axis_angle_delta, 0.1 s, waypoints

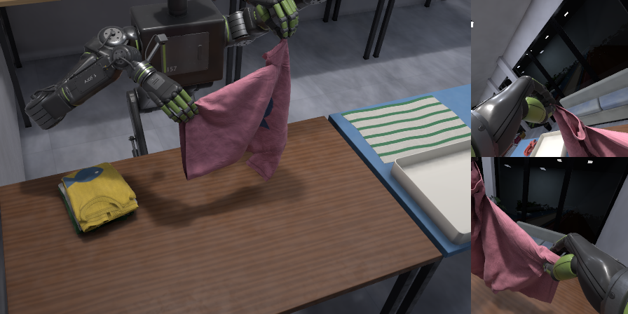R 464 -92 351, 30 57 -77, 90 11 43, 1, tips 16 42 122, 21 58 125, 4 57 124, -13 54 121, -27 56 109. L 468 150 544, 65 24 -72, -68 -24 -70, 0, tips 15 -43 122, 21 -57 125, 4 -55 124, -12 -52 121, -28 -54 110. Base. Camera 1448 -394 1138, -67 30 -68, 36 93 6

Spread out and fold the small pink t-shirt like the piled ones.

right position: -0.8 -0.2 0.6; rotation: -0.57 -0.33 0.75 8.3; gripper: 0.0; thumb: 0.0 0.5 -0.2; index: 0.0 -0.4 -0.1; middle: 0.0 -0.1 0.0; ring: 0.0 0.0 0.0; little: 0.0 0.0 0.0
left position: -0.9 0.4 -0.1; rotation: 0.30 -0.66 0.69 0.3; thumb: 0.1 -0.4 -0.2; index: -0.1 0.4 -0.1; middle: 0.0 0.1 0.0; ring: 0.0 -0.1 0.0; little: 0.0 0.0 0.0
base: 0.0 0.0 0.0
